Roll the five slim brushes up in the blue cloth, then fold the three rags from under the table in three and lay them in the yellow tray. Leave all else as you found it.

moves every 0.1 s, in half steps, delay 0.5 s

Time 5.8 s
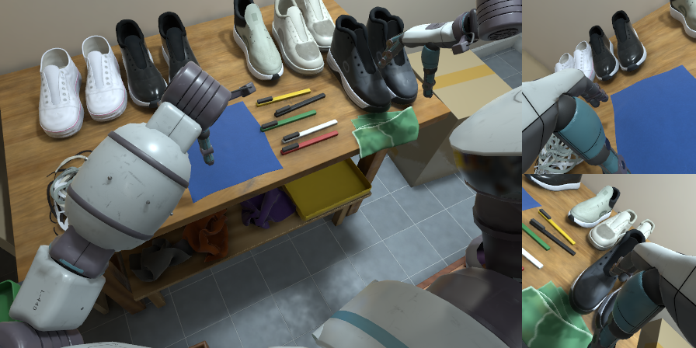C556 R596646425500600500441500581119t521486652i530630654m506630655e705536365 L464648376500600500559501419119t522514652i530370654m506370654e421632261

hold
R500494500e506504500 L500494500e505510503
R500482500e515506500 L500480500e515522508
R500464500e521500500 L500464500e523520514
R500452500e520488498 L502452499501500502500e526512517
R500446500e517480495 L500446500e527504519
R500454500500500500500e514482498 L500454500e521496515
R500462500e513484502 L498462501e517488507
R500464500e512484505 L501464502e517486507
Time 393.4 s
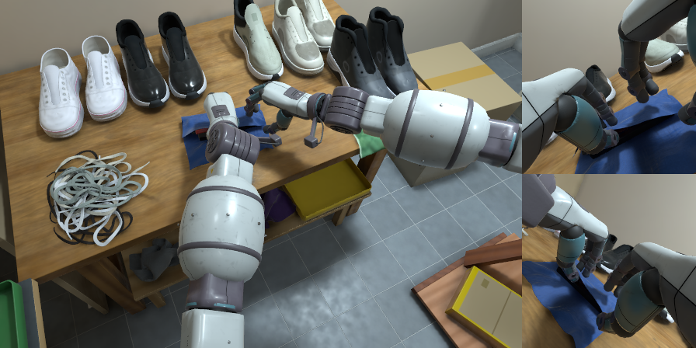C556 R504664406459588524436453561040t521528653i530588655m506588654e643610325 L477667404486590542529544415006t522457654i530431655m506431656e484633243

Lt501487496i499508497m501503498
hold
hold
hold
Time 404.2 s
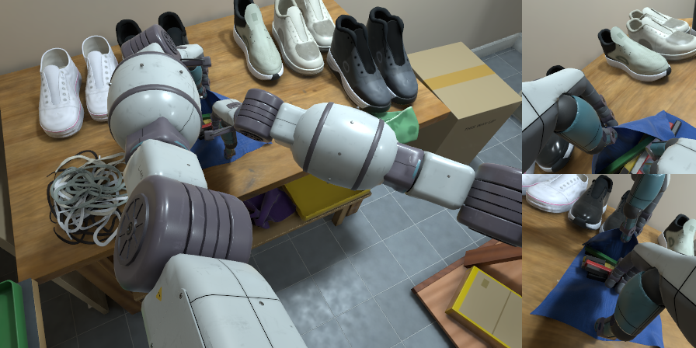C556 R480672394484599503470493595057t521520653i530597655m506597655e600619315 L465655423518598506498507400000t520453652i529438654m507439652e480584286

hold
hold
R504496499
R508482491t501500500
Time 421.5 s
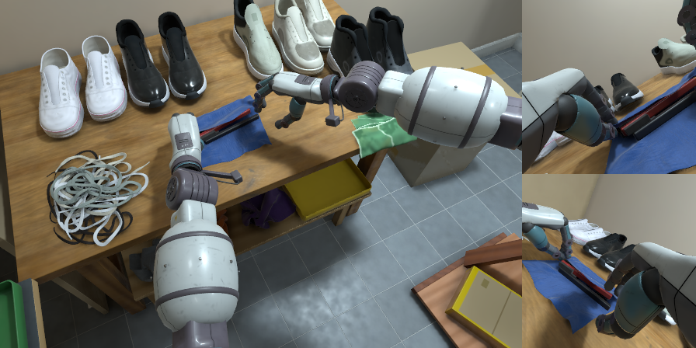C556 R510660409457589514426457552046t521524653i530591654m506591654e647601331 L456669397483575564524566429000t521449654i530434655m506440654e486640230

R475526535512494513500m500501500
R472530531512494513500
R474524524509496510500
R483514513506500507500
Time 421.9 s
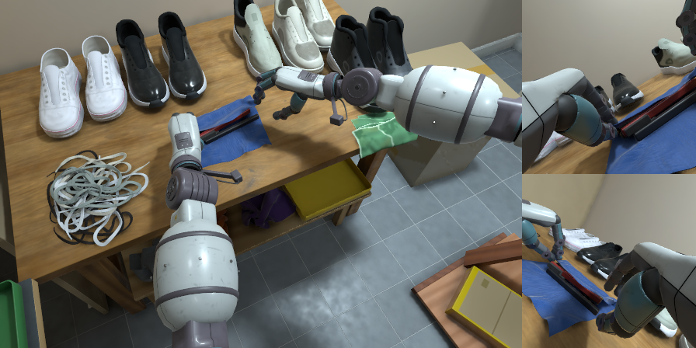C556 R509661416449584518428447544037t522530653i530587654m506588654e641607328 L456669397483575564524566429000t521449654i530434655m506440654e486640230

R495508504
hold
hold
hold
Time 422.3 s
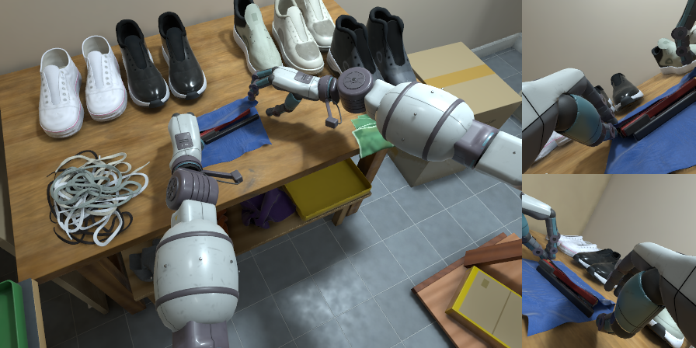C556 R505665423442579521431439537042t521527653i530589654m506589654e627618320 L456669397483575564524566429000t521449654i530434655m506440654e486640230

hold
hold
R498498499
hold
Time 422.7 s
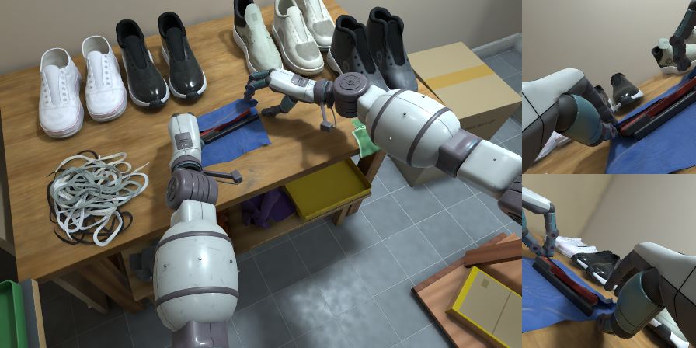C556 R503667425440576523432436536042t521526653i530589654m506589654e621620318 L456669397483575564524566429000t521449654i530434655m506440654e486640230

hold
hold
R497502497
R496502493
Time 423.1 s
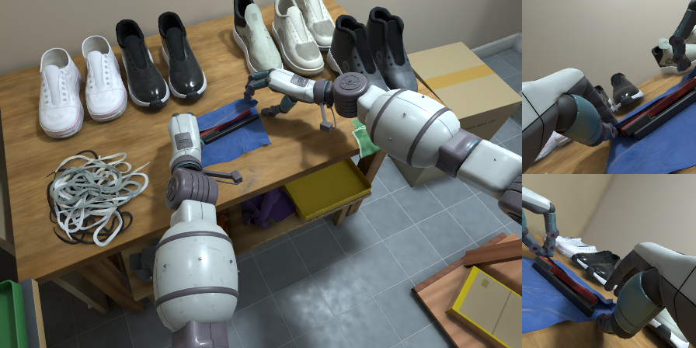C556 R503667425440576524432436536042t521526653i530589654m506589654e621620318 L456669397483575564524566429000t521449654i530434655m506440654e486640230

R491504490
R488502489
R486500489
R486500489
R488500493
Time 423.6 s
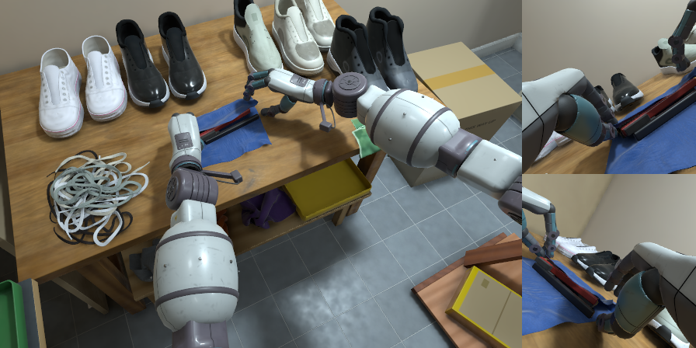C556 R502667425440576524432436536042t521526653i530589654m506589654e621620318 L456669397483575564524566429000t521449654i530434655m506440654e486640230

R490500495
hold
hold
R501500504
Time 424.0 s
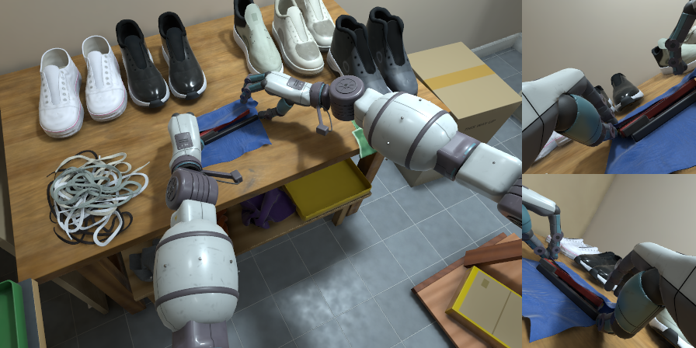C556 R500668422440576524432436536042t521526653i530589654m506589654e620621317 L456669397483575564524566429000t521449654i530434655m506440654e486640230

R503500510
R501500516
R497500520
R493500519
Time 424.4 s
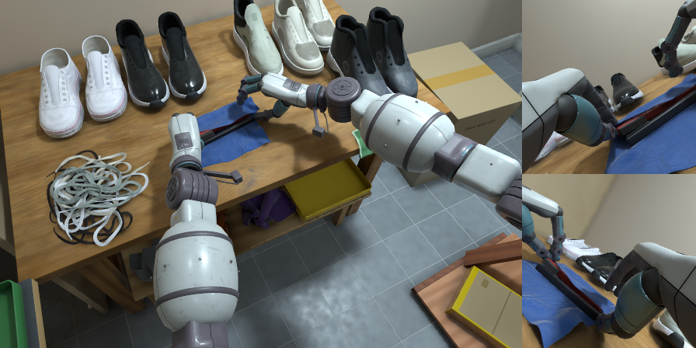C556 R498668421440576524432436536042t521526653i530589654m506589654e620621317 L456669397483575564524566429000t521449654i530434655m506440654e486640230

R489500518
R487500519
R486500517
R488502510
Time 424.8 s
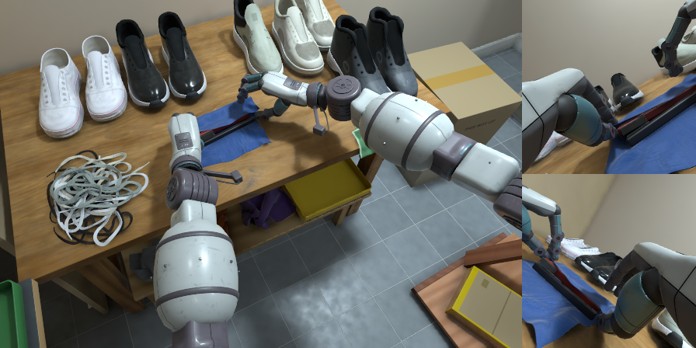C556 R498668423440576523432436536042t521526653i530589654m506589654e618620317 L456669397483575564524566429000t521449654i530434655m506440654e486640230

R492500507
R497498505
hold
R500500500
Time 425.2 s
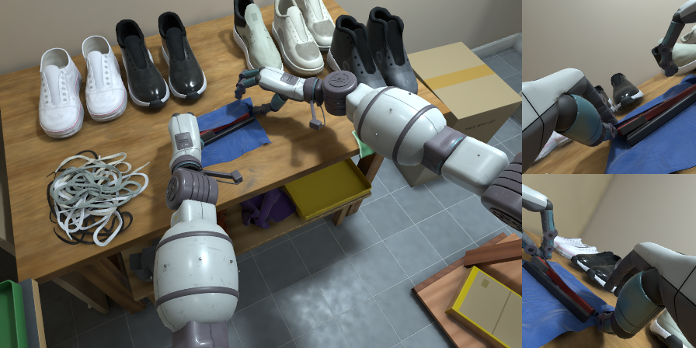C556 R496667427440576523432435536042t521527653i530589654m506589654e612618319 L456669397483575564524566429000t521449654i530434655m506440654e486640230

hold
hold
hold
hold
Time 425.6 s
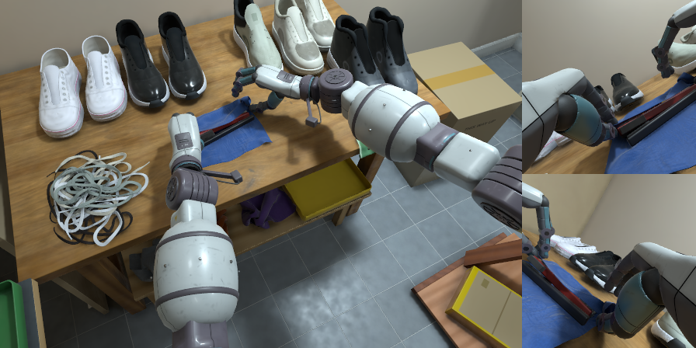C556 R495667429440576523432436536042t521527653i530589654m506589654e608616320 L456669397483575564524566429000t521449654i530434655m506440654e486640230

hold
R513500494
R528496489
R539488484499504496500
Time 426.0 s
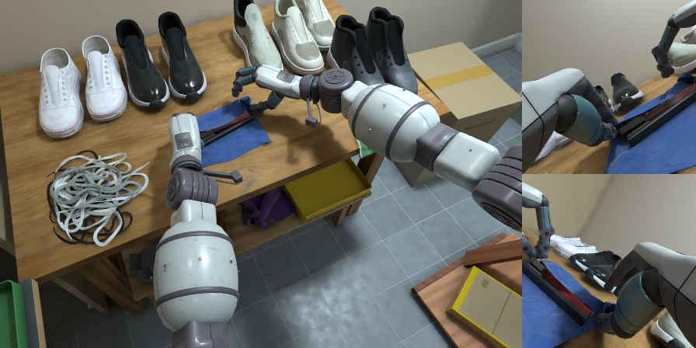C556 R495667429440576524432436536042t521527653i530589654m506589654e608616320 L456669397483575564524566429000t521449654i530434655m506440654e486640230

R539476478496508493500
R527476477495508491500 L501496502499502498500
R513482481496508493500 L499496502498502499500
R502486485496508493500 L495496504498502499500
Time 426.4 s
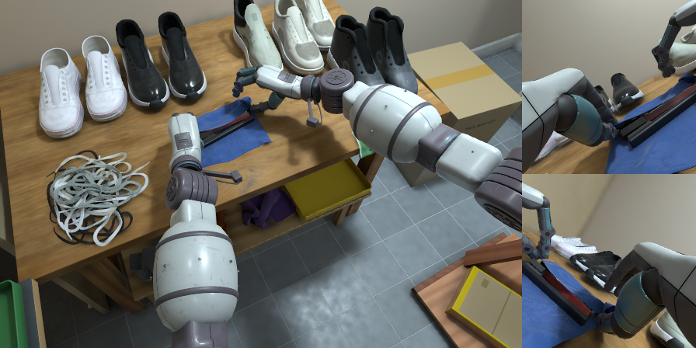C556 R497667428440576524432436536042t521527653i530589654m506589654e612618319 L456669397483575564524566429000t521449654i530434655m506440654e486640230

R504488484496508493500 L497498503497502497500
R506486486496506495500 L497494503
L499496502498500499500
hold
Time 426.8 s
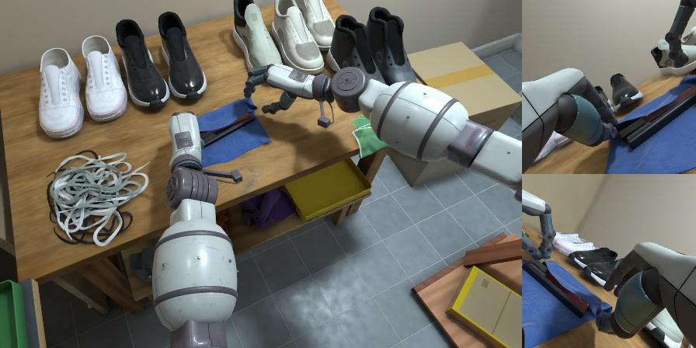C556 R503663423446580525431441542042t521527653i530589654m506589654e630615322 L456668397484575564524566429000t521449654i530434655m506440654e484639230

R499500498498500501500 L500500500
hold
hold
hold
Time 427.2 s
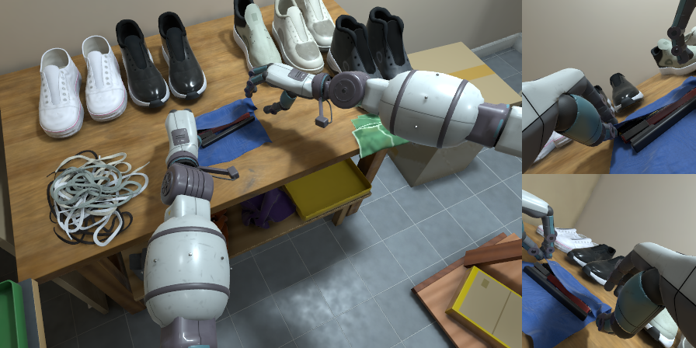C556 R504661420450583526431444546042t521527653i530589654m506589654e637605330 L456668398486576563524564427000t521449654i530434655m506440654e481638231

R498500492498502499500t500503500i500498500m500497500 L499496502499502498500
R494500487497504497500t500506500i500495500m500494500e504496501 L497494505498502499500
R492498486496506495500t500509500i500492500m500491500e504498501 L496492507496502499500
R492496486496508495500t500511500i500490500m500490500e500514492 L497492505495502497500
R491498484497508497500t500509500i500491500m500495500e496532478 L495492504497502497500
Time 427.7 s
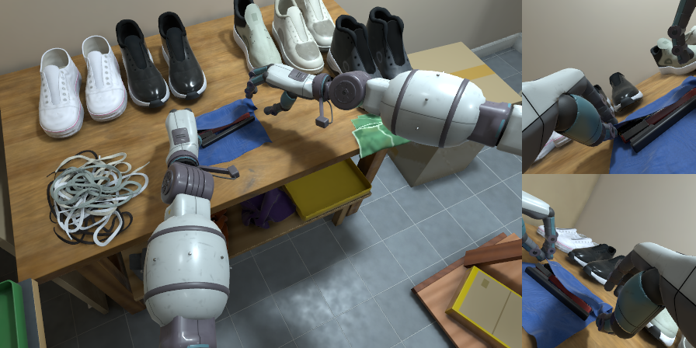C556 R504661420450583525431445547042t521527653i530589654m506589654e638605330 L456668398486577563524564427000t521449654i530434655m506440654e481638231

R494498485497508497500t500502500i500496500m500495500e491542469 L497492503497504497500
R487500477494512493500t500502500i500497500e478558454 L495488510493504496500
R476502463491518490500m500498500e464570442 L489482514489506493500e433446520
R472504454488520487500t500499500i500500501e453570441 L489480518487508491500e424436525
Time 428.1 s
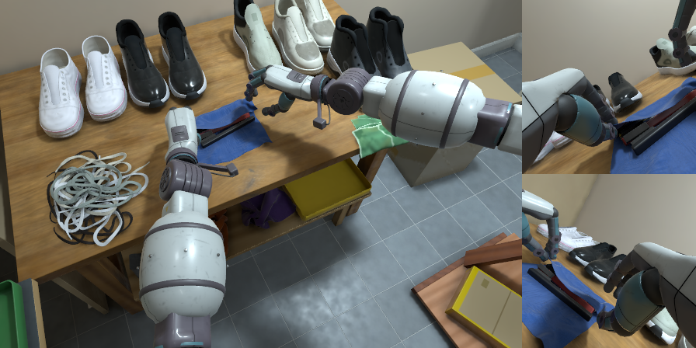C556 R503661418453585525431447550028t522534653i530583654m506582654e638606329 L455667399487578561524562425000t521449654i530434655m506440654e476635232

R471504452488522487500t500499500i500501500e451558448 L484482515487508491500e429432528
R471502452490522486500t500505499i500497499m500498499 L489484520487510491500e441432532
R471500452490522486500t499500500i500499500m500499500 L487482520487510491500e446428537
R469506453490522486500t500501500i500499500 L488488522487510491500e453426539
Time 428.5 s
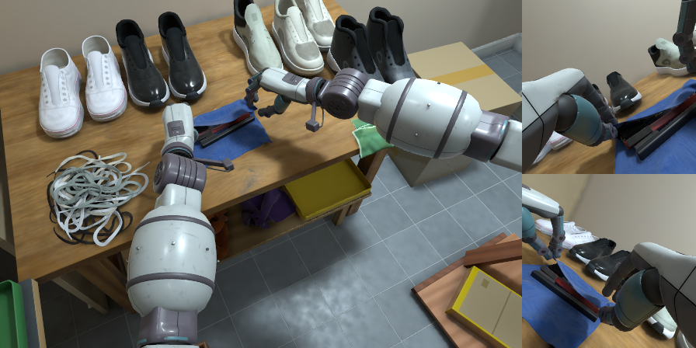C556 R501661414457587525433451556017t522539653i530577654m506576655e636613324 L455665400490580559524559423000t521449654i530434655m506440654e471631233

R464508456490522486500i500501500m500501500 L484488524487508491500e458424542
R456514457490520488500m500501500 L487490525487508491500
R449518461491518492500 L486492523488508493500
R447522462492516494500 L487498525486508494500
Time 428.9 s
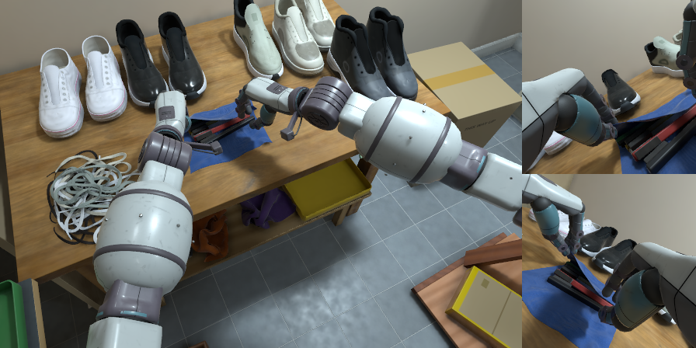C556 R496662405468592522439462570015t522540653i530576654m506575654e626625313 L453661403498585552522551417000t521449654i530434656m506440654e458618239

R448520465494516495500 L487498525486506494500e498434555
R456516471494514495500 L490496522488504495500e506450546
R469514480497510497500 L494498514491504497500e510470533
R484508488499506498500 L498502509e508488519
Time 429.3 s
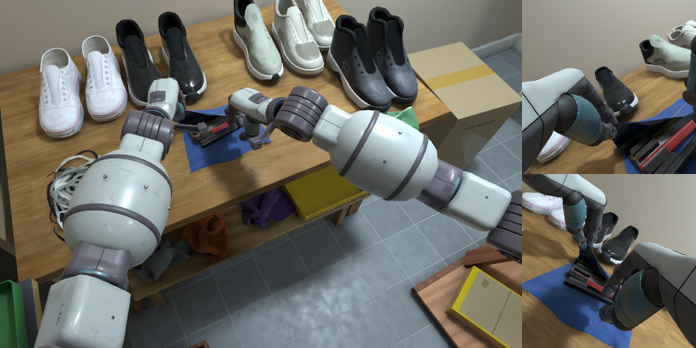C556 R488664395480596518449475582014t521540653i530575654m506575654e610630305 L450659409507590543519541411000t522449654i530433656m506440654e449600251

Le502496506
hold
hold
hold
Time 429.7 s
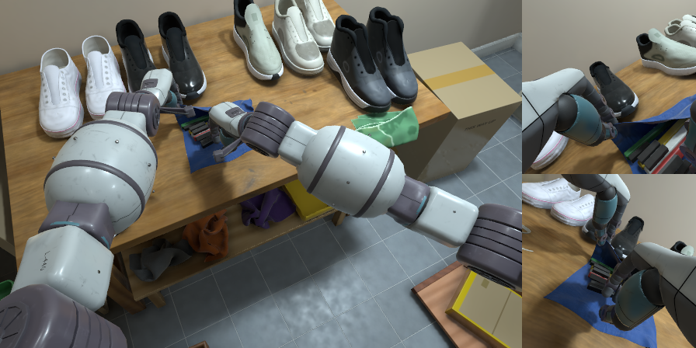C556 R478668388485598515458480589014t522540653i530575654m506575654e598631301 L448659413511593534516532407000t522448654i530433656m506440654e450589260

hold
hold
R501502502
hold
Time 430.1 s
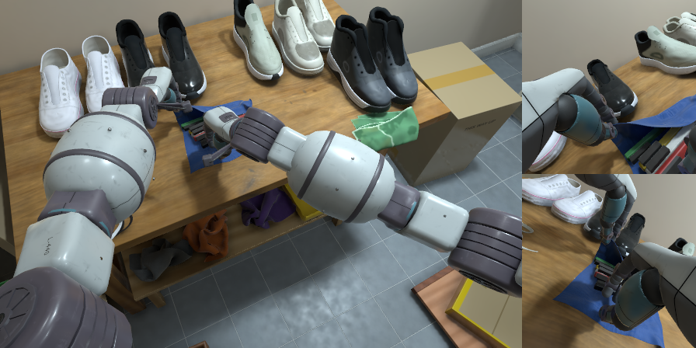C556 R477669387486598515459480589014t522540653i530575654m506575654e597631300 L448659414512594533516531406000t522448654i530433656m506440654e450589261

hold
hold
R500502500498500501500 L501498498
R500504500498500499500 L503496495
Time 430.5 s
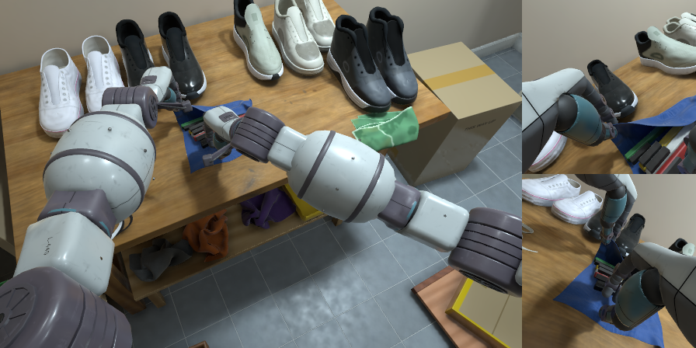C556 R477669387486598515459480589014t522540653i530575654m506575654e597631300 L448659414512594533516531406000t522448654i530433656m506440654e450589261

R502508499498500499500 L502492491
R501510498498500499500 L503490489498502499500
R501512498498500499500 L503490489
R500510500498500499500 L504490493
R502510499 L504492493
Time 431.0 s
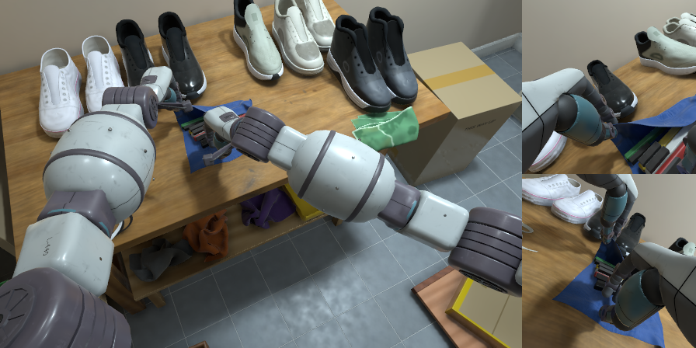C556 R477670387486598514459481589014t522540653i530575654m506575654e597631301 L448659413512594533516531406000t522448654i530433656m506440654e449589261

R502508499 L503496495498502501500
hold
Rt499499501 L500500500
hold
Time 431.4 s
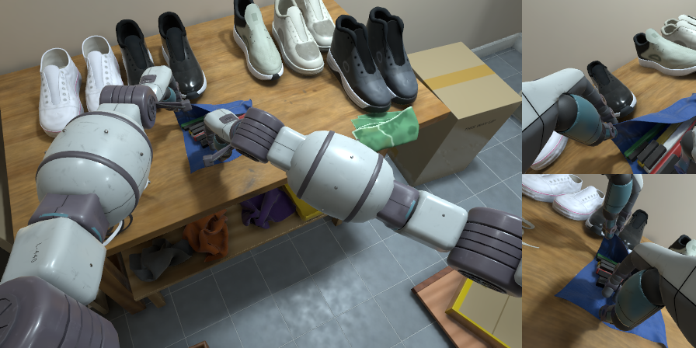C556 R477672387487598512459483590014t522540653i530575654m506575654e597631300 L448657411513594532515530406000t522448654i530433656m506440654e447588259

Rt499498501
hold
Rt499497501
L499498502
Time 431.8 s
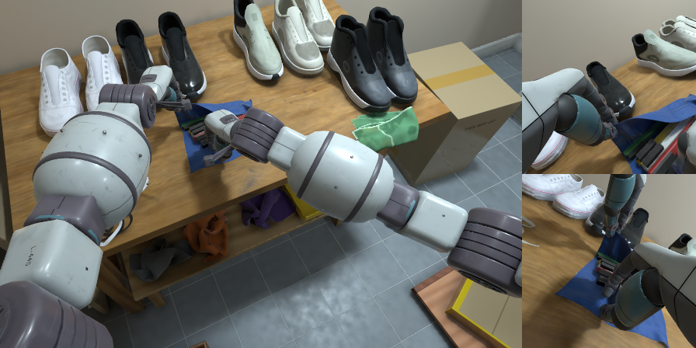C556 R477672387487598512459484590013t522542653i530575654m506575654e597631300 L449656410513594531514529405000t522448654i530433656m506440654e446588258

L497498505
hold
Rt499497500
Rt498496500
hold
Rt498496501
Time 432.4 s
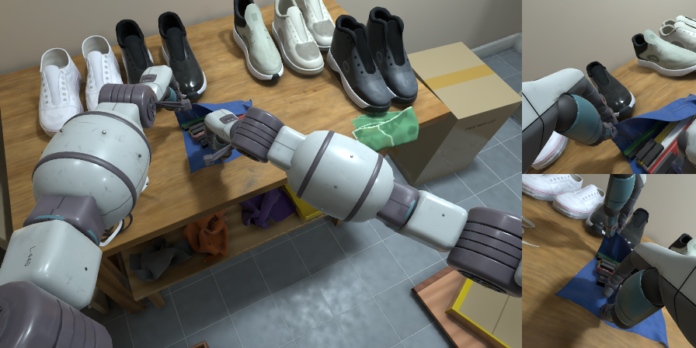C556 R477672387487598512459484590013t522542653i530575654m506575654e596631300 L449656410513594531514529405000t522448654i530433656m506440654e446588258

R501508502499500498500t498494501i500502500m500502500 L500500500
R501508502498500499500t498490501i500505500m500505500
R499508504496500499500t498485501i500508500m500509500
R497508505495500497500t499482500i500509500m500509500
R498508507497500497500t499483500
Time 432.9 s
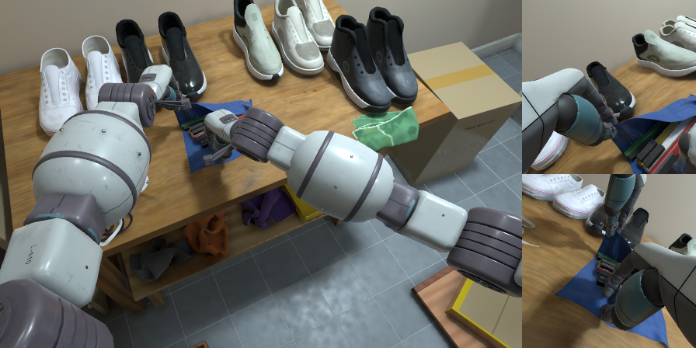C556 R477672387487598512459484590013t522541653i530575654m506575654e596631300 L449656411513594531514529405000t522448654i530433656m506440654e446588258

R497508505497500497500t500486500
R497508505
R497508505498500499500t500492501
R499508504t500495501
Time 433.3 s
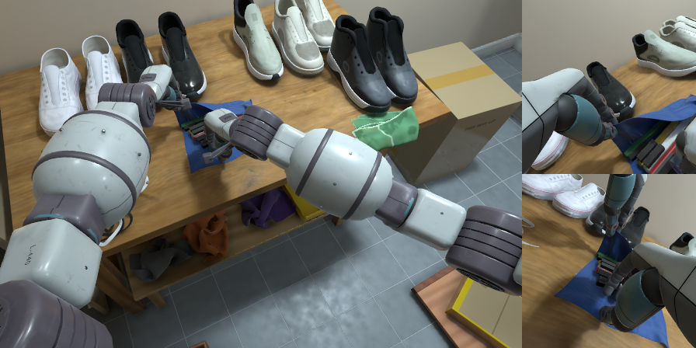C556 R477672388487599509459486590026t521535653i530582654m506582654e595630302 L449656411513594531514529405000t522448654i530433656m506440654e446588258

R499508502t500498502i500501501
Rt500500502
Rt500501501
Rt501502500
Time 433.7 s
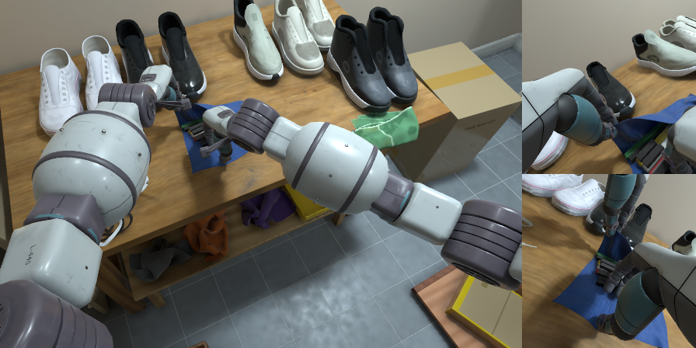C556 R476672389489599507459489590041t521525652i530586654m506586654e593628303 L449656411513594531514529405000t522448654i530433656m506440654e446588258

Rt501503500
Rt501504500 L500500500
Rt501505500 L500498500
Rt501505499 L501496498
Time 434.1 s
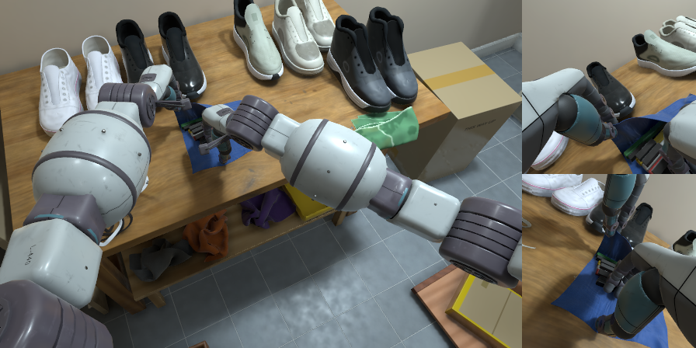C556 R476672390489599506459490591042t521523654i530586655m506586654e592627303 L449656410513594531514529405000t522448654i530433656m506440654e446588258

R500510500t501505499i500500499 L503494497
L503494497498502499500
Rt500502500 L503494497
L505492496
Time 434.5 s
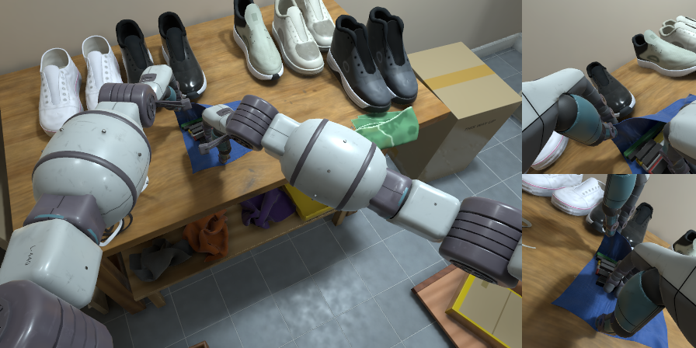C556 R476672389489599506459490591040t521525654i530586655m506586654e592628303 L449656410513594531514529405000t522448654i530433656m506440654e446588258

L505494496498502501500
Rm500501501 L505492496
L503492497
Rt499500500 L503494495
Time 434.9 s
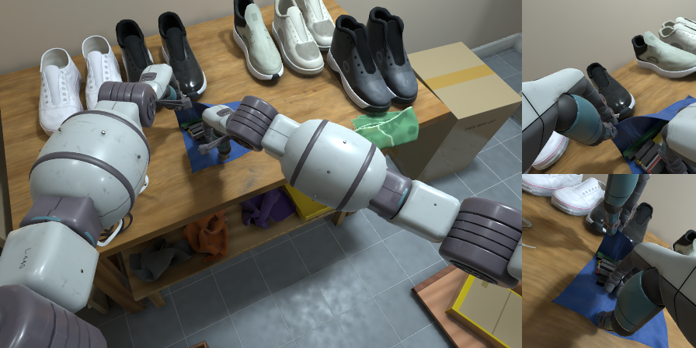C556 R476672389489599506459490591035t522530653i530586654m506586654e593628303 L450654410513594531514529405000t522448654i530433656m506440654e445587257

Rt499499500 L503496495
L503496495
L505494494499500498500
L505494496
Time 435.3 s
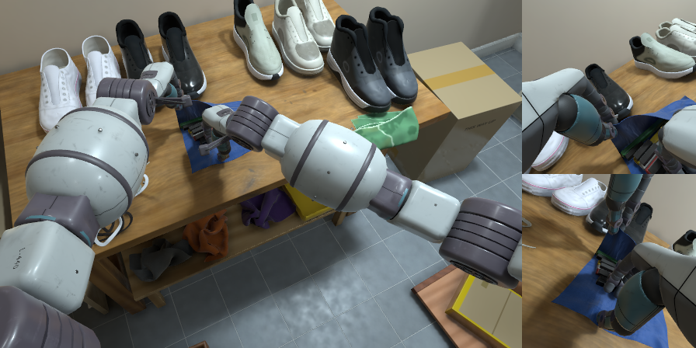C556 R476672389489599506459490591034t522531653i530586654m506586654e593628303 L451653409513595529513528405000t522448654i530433656m506440654e444586256

hold
Rt499498500 L500500500
hold
hold
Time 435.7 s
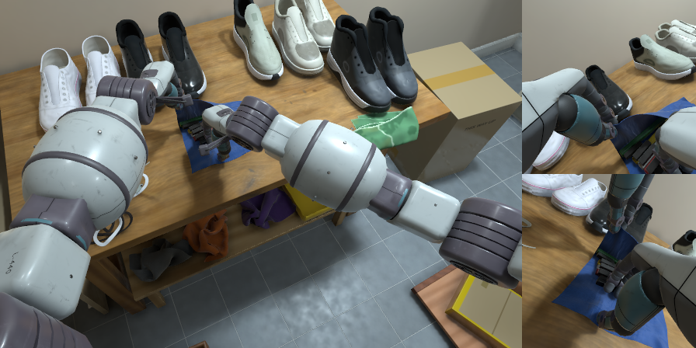C556 R476672389489599507459489591035t522531653i530586654m506586655e593628303 L451651407513595529513528405000t522448654i530433656m506440654e443586255

Rt499498501
hold
hold
Rm499501500
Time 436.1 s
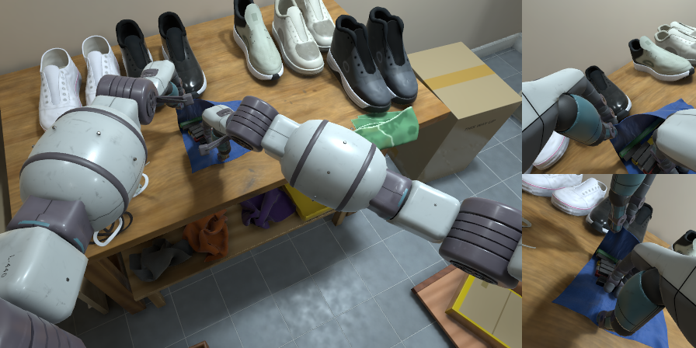C556 R476672389489599506459490591035t522531653i530586654m506586655e593628303 L452650407514595529513527405000t522448654i530433656m506440654e442586254

hold
hold
Rt499497501m500501500
Rt499497500
hold
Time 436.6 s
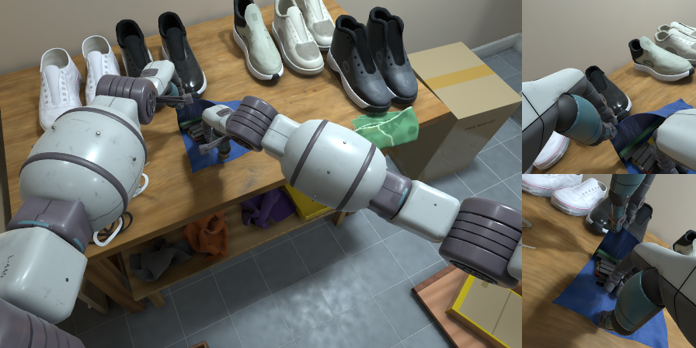C556 R476672389489599506459490591035t522531653i530586654m506586655e593628303 L452650407514595529513527405000t522448654i530433656m506440654e442586254

Rt499496500m501500500 L500500500
L502498499
L501496498
L501494498
L503494495
L503494495
L503496495
Rt498496500 L503496495
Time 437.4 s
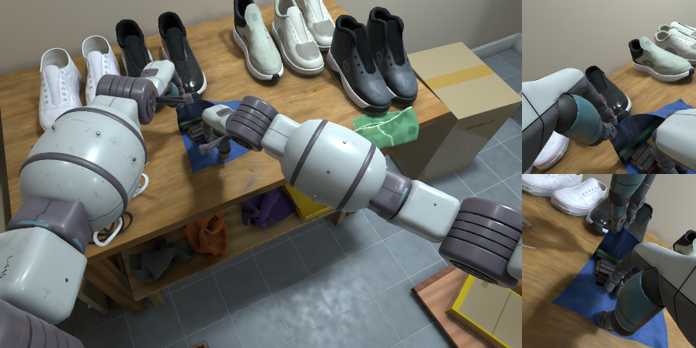C556 R476672390489599506459490591036t522530653i530586654m506586654e593628303 L452650406514595529513527405000t522448654i530433656m506440654e442586253

L505496494500502500500
L505496494
L503496495500502500500
Rt499497501 L503498497
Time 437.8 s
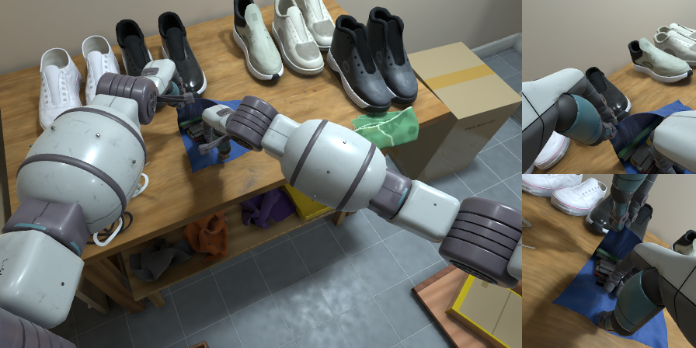C556 R476672390489599506459490591035t522530653i530586654m506586654e593628303 L453648406514595529513528405000t522448654i530433656m506440654e441586252

Ri500500501m499500500
L500500500
hold
hold
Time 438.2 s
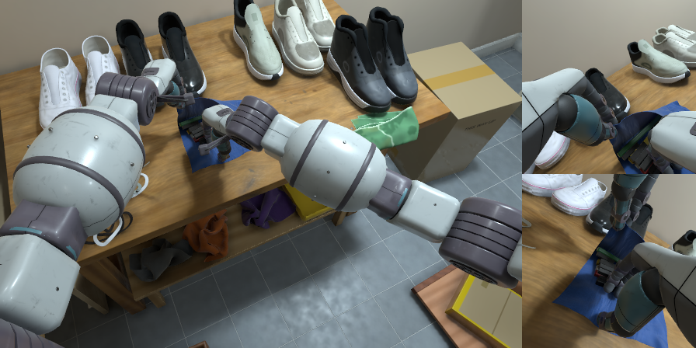C556 R476672390489599506459490591036t521529653i530586654m506586654e593628303 L454647404514595529512528405000t522448654i530433656m506440654e440586251

Rt500497501i500501500m501500500
L500502500500502500500
L501502498
L502502493
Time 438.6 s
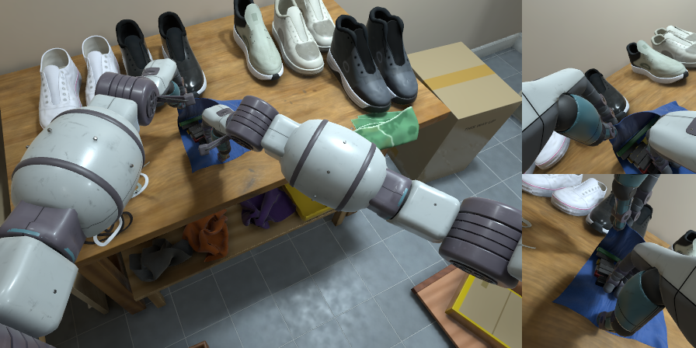C556 R476672390489599506459490591036t521530653i530585655m505586654e593628303 L454647404514595529512528405000t522448654i530433656m506440654e439586251

L503500489499502498500
Rt500497500 L503502489
Ri500501500 L503502489499502498500
L505504490499502498500e491494490
L503502489499502498500e491494490
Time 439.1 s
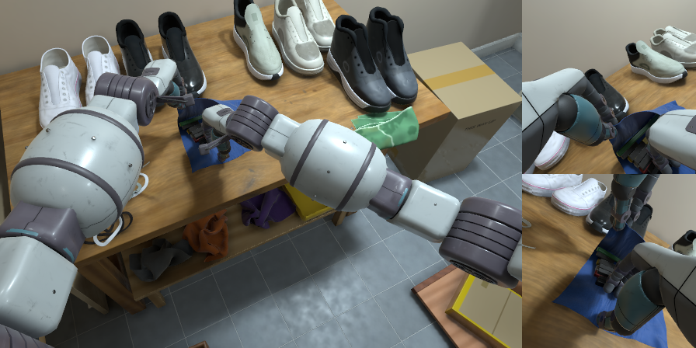C556 R476672390489599506459490591036t521530654i530586655m506586654e593628303 L454647403514595529511528405000t521448654i530433656m506440654e439586250

Ri500502500 L503502489499502498500
Rm499500500 L503504489499502498500
L503506489499502498500
L503504491501502498500
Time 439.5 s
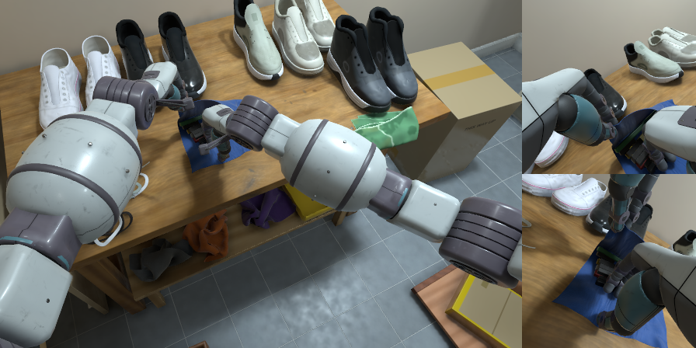C556 R476672390489599506459490591036t521530653i530585655m506586654e593628303 L455647401516594529510528404000t521448654i530433656m506440654e437585248

L504502493501502498500
L504504493499502498500
hold
hold
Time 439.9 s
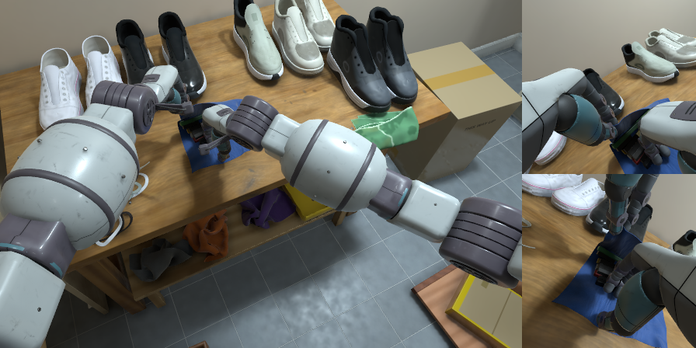C556 R476672390489599506459490591036t521530653i530586654m506586654e593628303 L456648398517594528509527404000t521448654i530433656m506440654e436585246

Rm501501500
hold
hold
Rm500501501 L499500502
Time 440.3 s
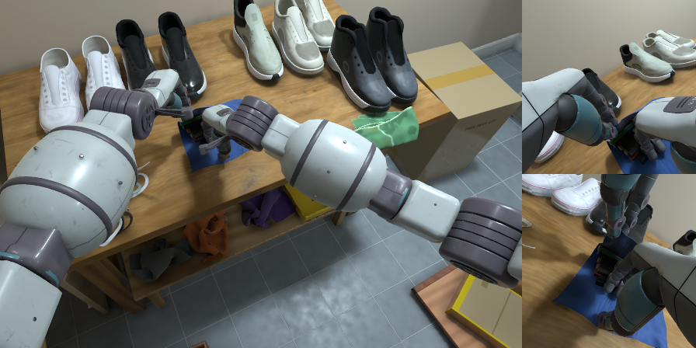C556 R476672390489599506459490591036t521530653i530586654m505586654e593628303 L457648396519594529508528404000t521448654i530433656m506440654e435586244

L497498505
L496496507
L496494507
L497494509
L497494509
L497494509
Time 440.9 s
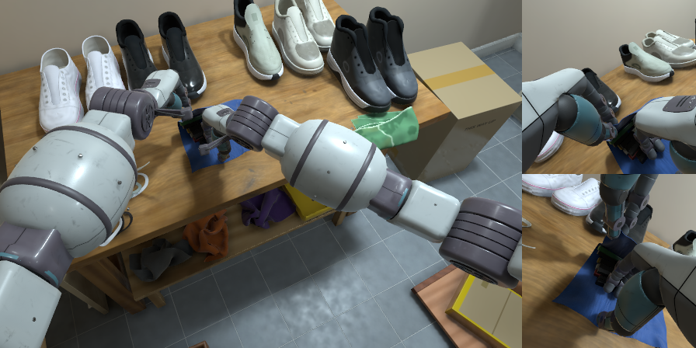C556 R476672390489599506459490591036t521530653i530586654m506586654e593628303 L457648396519594529508527404000t521448654i530433656m506440654e435586244

Rt500498500 L497492509
L497492509
Rm500502500 L496492507
L496492507
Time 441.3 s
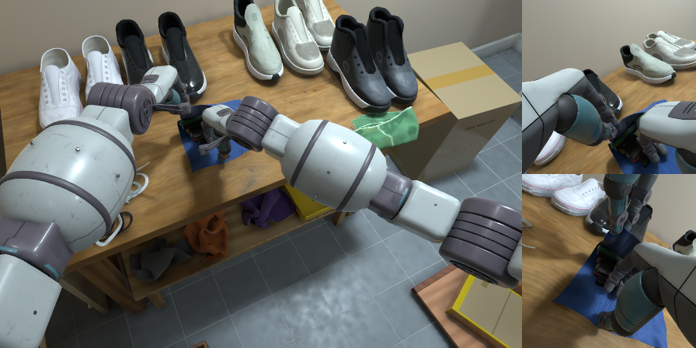C556 R476672390489599507459489591036t521530653i530586654m506586655e593628303 L456646398519594529508527404000t521448654i530433656m506440654e436585246

L496492507
L496494507
Ri500501501 L497496505
Rt500498501m499501501
